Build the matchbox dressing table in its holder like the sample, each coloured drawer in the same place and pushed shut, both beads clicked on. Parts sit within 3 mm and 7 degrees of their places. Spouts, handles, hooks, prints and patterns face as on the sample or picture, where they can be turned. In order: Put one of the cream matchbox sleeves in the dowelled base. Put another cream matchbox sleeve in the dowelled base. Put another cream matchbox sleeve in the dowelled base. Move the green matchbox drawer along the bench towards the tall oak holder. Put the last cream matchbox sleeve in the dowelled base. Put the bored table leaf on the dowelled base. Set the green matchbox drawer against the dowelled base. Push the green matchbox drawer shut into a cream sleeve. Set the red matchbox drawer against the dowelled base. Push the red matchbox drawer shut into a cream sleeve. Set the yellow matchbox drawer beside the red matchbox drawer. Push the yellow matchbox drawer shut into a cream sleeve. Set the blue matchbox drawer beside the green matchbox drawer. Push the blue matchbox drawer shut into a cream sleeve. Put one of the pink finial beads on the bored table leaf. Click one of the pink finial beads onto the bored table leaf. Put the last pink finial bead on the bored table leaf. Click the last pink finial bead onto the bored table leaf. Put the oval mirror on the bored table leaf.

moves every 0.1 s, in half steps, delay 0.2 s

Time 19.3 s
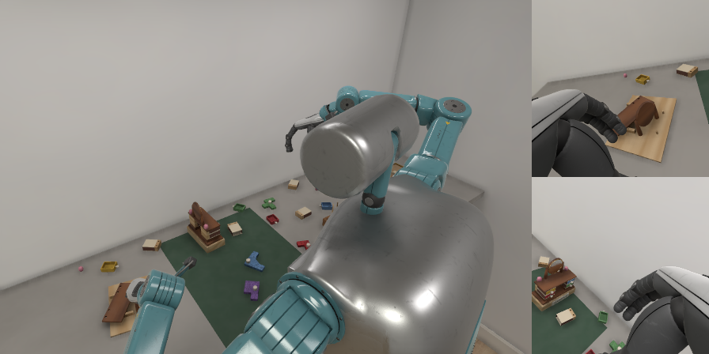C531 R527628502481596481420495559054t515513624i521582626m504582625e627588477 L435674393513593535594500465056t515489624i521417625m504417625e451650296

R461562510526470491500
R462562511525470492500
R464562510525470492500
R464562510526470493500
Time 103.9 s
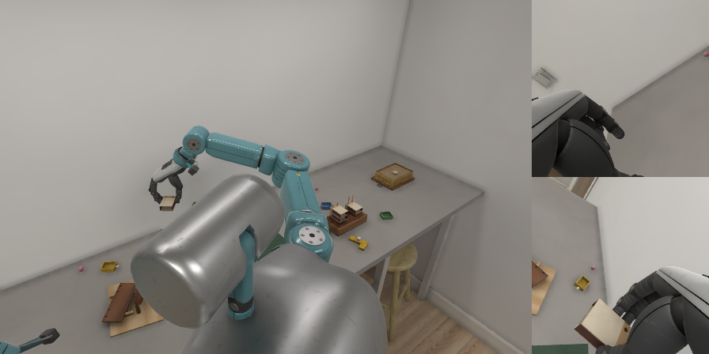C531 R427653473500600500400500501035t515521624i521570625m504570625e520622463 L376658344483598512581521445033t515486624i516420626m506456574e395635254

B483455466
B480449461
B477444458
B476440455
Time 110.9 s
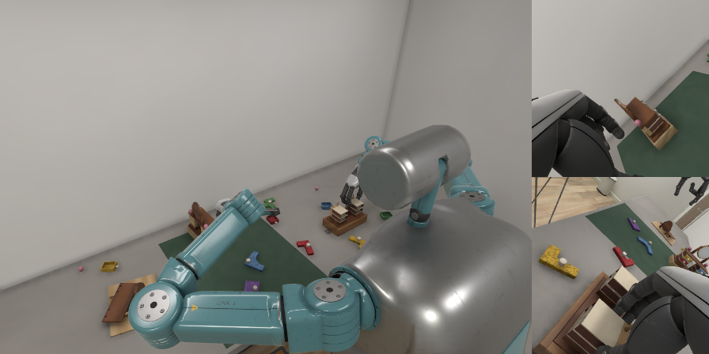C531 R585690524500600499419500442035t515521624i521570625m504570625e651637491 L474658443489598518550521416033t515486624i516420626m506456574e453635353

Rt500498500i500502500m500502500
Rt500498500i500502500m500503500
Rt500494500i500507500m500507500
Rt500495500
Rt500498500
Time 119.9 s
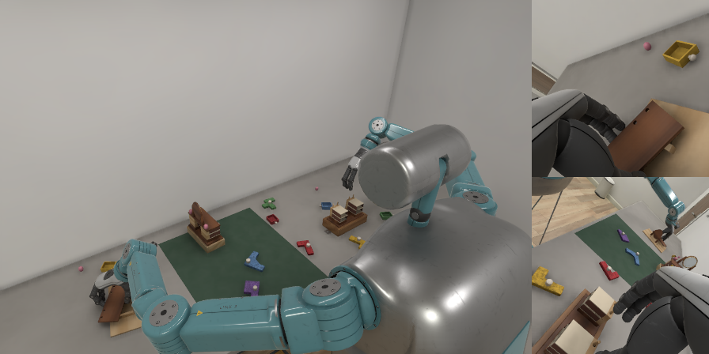C531 R585671524500600499419500442049t515515624i521579626m504579625e651630491 L393706420499600500600501498053t516482624i521409628m504419626e456648357

hold
hold
hold
L500486500
L500468500
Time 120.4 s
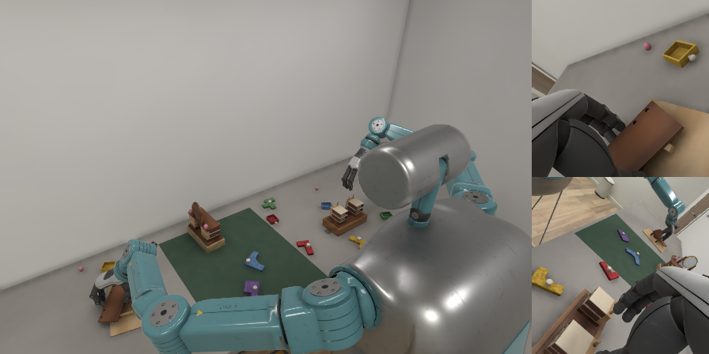C531 R585671524500600499419500442049t515515624i521579626m504579625e651630491 L393705420499600500600501498052t516482624i521410628m504419626e456648357

L499448502500502500500
L500434500500506500500
L508418503500510500500
L519408509500512500500e491462486
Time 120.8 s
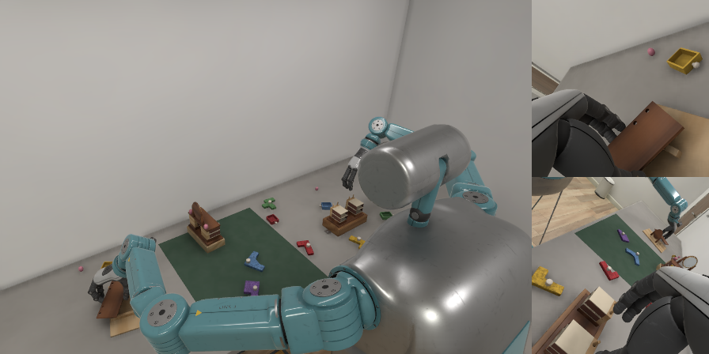C531 R585671524500600499419500442049t515515624i521579626m504579625e651630491 L393700420499600500600501497052t516482625i521410628m504419626e455646356

L548422523500516500500t498489498i500501500e493468485
R500500500 L577446537500518500500e497482488
L596470545500518500500e500494497
L600484546498518499500e500500507
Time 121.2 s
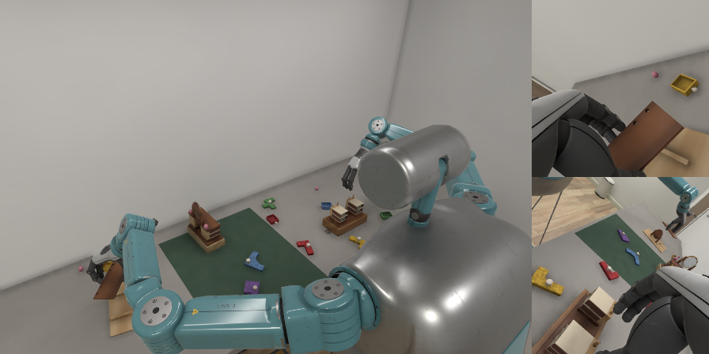C531 R585671524500600499419500442049t515515624i521579626m504579625e651630492 L398683423499600500599501489052t516482624i521410628m504419626e454639352

L602494547498516499500e501504516
L602500550500516500500e502506524
L604500551500516500500
L603500548500516500500
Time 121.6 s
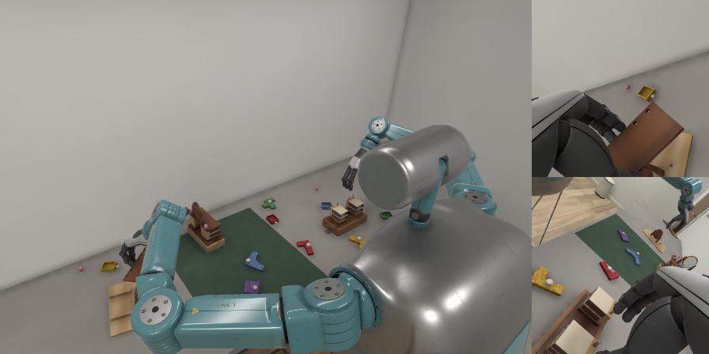C531 R585671524500600499419500442049t515515624i521579626m504579625e651630492 L418678432498600500597502476052t515482624i521411628m504419626e454639353

L602502547500516500500
L601504549501516498500
L601506549500516497500e511508553
L601508549498516499500t498489498e515506558
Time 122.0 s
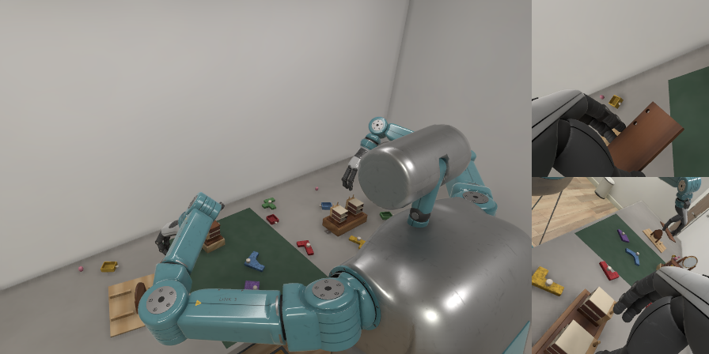C531 R585671524500600499419500442049t515515624i521579626m504579625e651630492 L440678442497600501594503465052t515482624i521411628m504419626e455641360

L601514549500518500500e518510557
L597520546500520500500e522516555
L588524539500520500500e522516548
L574522534500518500500
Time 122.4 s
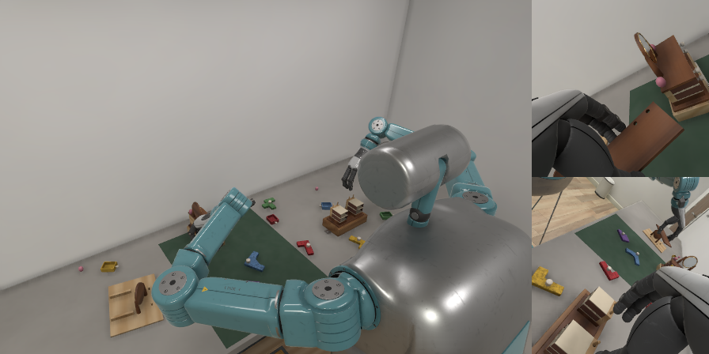C531 R585671524500600499419500442049t515515624i521579626m504579625e651630492 L461680452498600501589502454052t514482624i521411628m504419626e458643372

L557518527501514498500
L540514519501510498500
L520508510
L508504503500502500500
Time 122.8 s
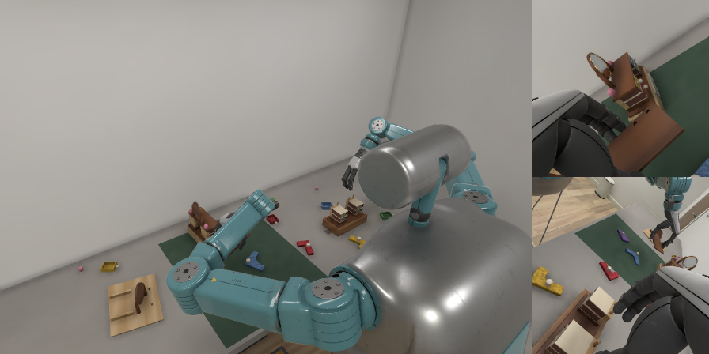C531 R585671524500600499419500442049t515515624i521579626m504579625e651630492 L478685460498600501582502443052t514482624i521411628m504419626e463647382

hold
L498500499
hold
hold
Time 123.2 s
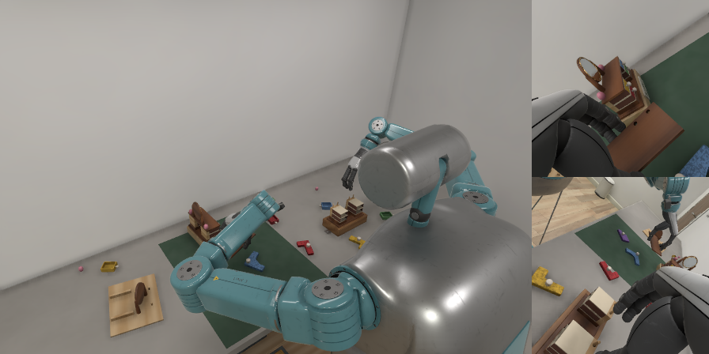C531 R585671524500600499419500442049t515515624i521579626m504579625e651630492 L479686461498600501581502441052t514482624i521411628m504419626e463647382

hold
B500493500
B499479499
B499465498
B498453497
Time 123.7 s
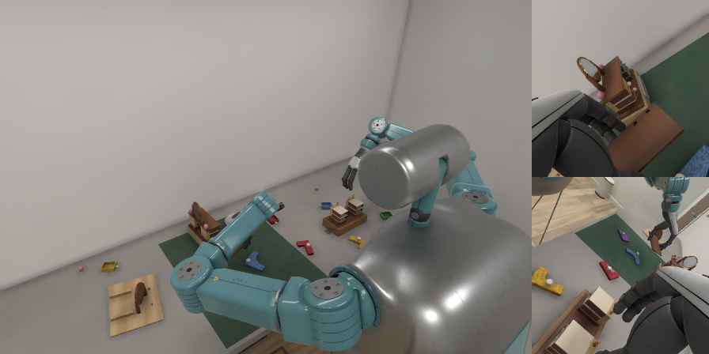C531 R585671524500600500419500442049t515515624i521579626m504579625e652630492 L480686461498600502581502441052t514482624i521411628m504419626e464647383

B498445497
B498441497
B498441497
B498445498
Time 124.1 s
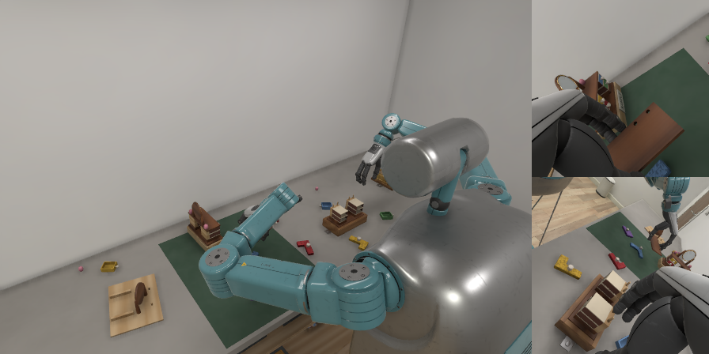C531 R603671535500600500418500443049t515515624i521579626m504579625e669630502 L496686472498600501581502441052t514482624i521411628m504419626e480647394

B498453498
B499464498
B499478499
hold
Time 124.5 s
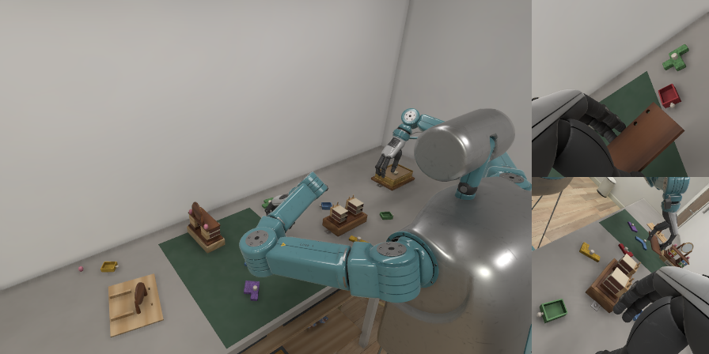C531 R625671549500600499418500443049t515515624i521579626m504579625e690630515 L518686487498600501580502440052t514482624i521411628m504419626e500647409

hold
hold
hold
hold
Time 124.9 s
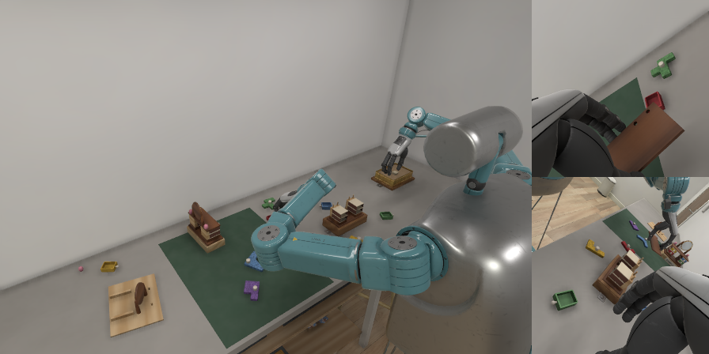C531 R629671552500600499418500443049t515515624i521579626m504579625e695630518 L522686490498600501580502440052t514482624i521411628m504419626e505647412

hold
hold
hold
L503498502
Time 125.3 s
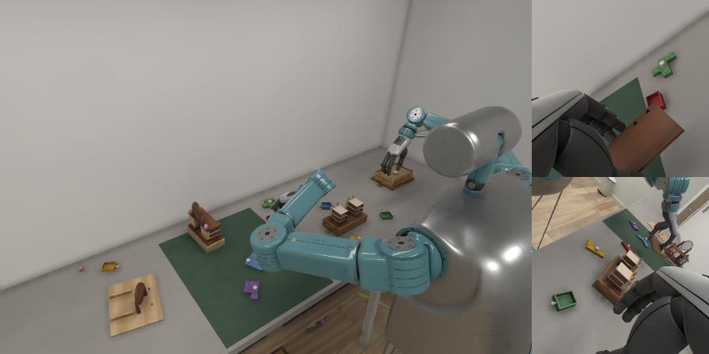C531 R629671552500600499418500443049t515515624i521579626m504579625e695630518 L522686490498600501580502440052t514482624i521411628m504419626e505647412

L519488508500504500500
L541476519500510500500
L565466529500516500500
L583464539500518500500
